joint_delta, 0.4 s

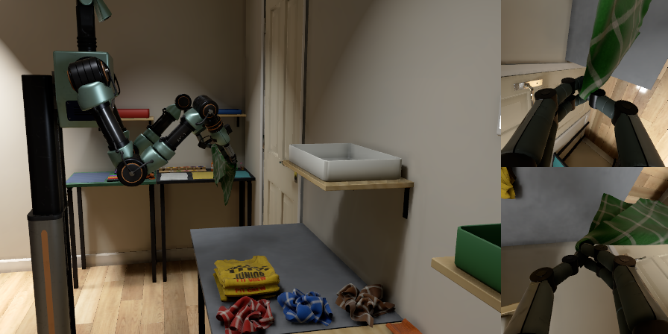R joints 16 -3 119 19 -105 -90, 542 -143 1151, 46 36 -81, -24 93 28, 0, tips 0 -6 146, 12 3 147, -12 6 147. L joints 12 -5 125 0 -102 4, 541 203 1152, 57 -8 -81, -82 -11 -57, 0, tips 0 4 145, 12 -4 148, -12 -2 145. Torso joints 891. Base. Camera 209 -1703 1413, 25 95 -18, 97 -25 1

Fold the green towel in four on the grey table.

Rt500514493i500490495m500490496 L500500500500499500501t500476485i500523486m500517490 B500500500
